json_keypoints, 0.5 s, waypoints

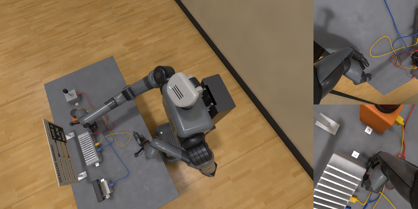R 667 -160 41, 1 77 -63, -1 -63 -77, 0, tips 17 33 108, 25 55 110, 6 45 63, -14 43 56. L 359 -41 102, 31 -94 -11, -2 -12 99, 22, tips 17 -28 123, 25 -66 125, 6 -66 125, -13 -41 66. Base. Camera 244 238 1287, -8 -35 -93, -95 31 -4
{"right": {"points": [666.4, -252.5, 117.2, 667.3, -153.3, 49.0, 667.1, -166.0, 33.5], "thumb": [17.4, 33.3, 108.0], "index": [24.6, 54.5, 110.2], "middle": [5.6, 45.1, 63.4], "ring": [-13.6, 43.1, 56.1]}, "left": {"points": [322.0, 72.2, 115.7, 358.9, -43.6, 123.1, 359.8, -38.4, 81.6], "thumb": [17.0, -27.6, 123.3], "index": [25.2, -66.0, 124.5], "middle": [5.6, -65.8, 124.8], "ring": [-13.1, -40.5, 66.3]}, "base": [0.0, 0.0, 0.000]}

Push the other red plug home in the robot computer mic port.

{"right": {"points": [661.8, -252.3, 116.2, 664.2, -151.0, 50.5, 663.7, -167.8, 29.9], "thumb": [17.4, 28.0, 108.0], "index": [25.1, 61.3, 109.6], "middle": [5.6, 44.6, 65.4], "ring": [-13.5, 42.1, 58.0]}, "left": {"points": [322.1, 72.4, 115.6, 359.0, -43.5, 123.1, 359.9, -38.3, 81.4], "thumb": [16.8, -27.5, 123.3], "index": [25.3, -66.1, 124.6], "middle": [5.6, -66.2, 124.8], "ring": [-13.5, -40.6, 65.9]}}
